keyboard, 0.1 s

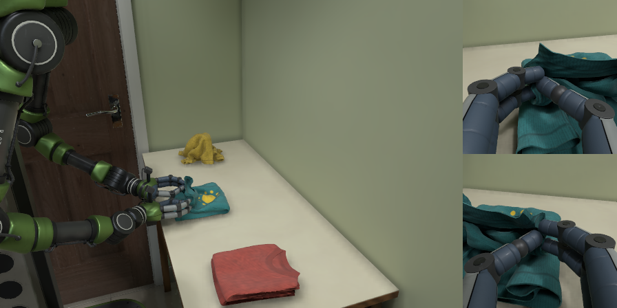R -155 599 991, 91 5 42, 42 -15 -89, 0, tips 0 -6 142, 12 7 144, -12 8 145. L -183 599 1109, 97 5 22, 21 15 -97, 0, tips 0 5 141, 12 -4 143, -12 -8 145. Base. Camera 649, -1 40 92, 100 2 0

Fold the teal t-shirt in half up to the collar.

R> s1 z16 thumb 0 -2 0 middle 0 2 0 L> z16
